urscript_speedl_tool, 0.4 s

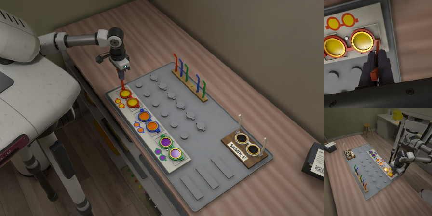R -199 1027 1063, 0 100 0, -57 0 82, 5. Base. Camera 1134, -1 76 65, 100 1 0

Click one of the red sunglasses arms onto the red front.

speedl(in_tool([0.000, 0.000, 0.032, 0.00, 0.00, 0.00]), a=5)
rq_move(255)
set_base([0.000, 0.000, 0.000])
